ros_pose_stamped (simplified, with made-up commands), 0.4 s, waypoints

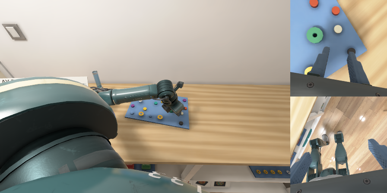R 372 -188 396, 0 0 -100, 0 -100 0, 110. L 486 245 84, 46 -9 -88, -19 -98 1, 36. Base. Head 46 42. Camera 88 60 556, 52 54 -67, 72 -69 0
right_pose: {position: {x: 0.3719, y: -0.1879, z: 0.3956}, orientation: {x: 1.000, y: 0.000, z: 0.000, w: 0.000}}
right_gripper: {position: 0.1100}
left_pose: {position: {x: 0.4864, y: 0.2452, z: 0.0844}, orientation: {x: 0.966, y: -0.090, z: 0.239, w: 0.025}}
left_gripper: {position: 0.0355}
base: {forward: 0.0000, left: 0.0000, turn_left: 0.000}
head: {pan: 0.804, tilt: 0.732}

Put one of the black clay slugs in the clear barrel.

right_pose: {position: {x: 0.3719, y: -0.1879, z: 0.3951}, orientation: {x: 1.000, y: 0.000, z: 0.000, w: 0.000}}
left_pose: {position: {x: 0.4999, y: 0.2044, z: 0.0504}, orientation: {x: 0.965, y: -0.107, z: 0.239, w: 0.029}}
base: {forward: 0.0001, left: 0.0007, turn_left: 0.000}
head: {pan: 0.803, tilt: 0.732}
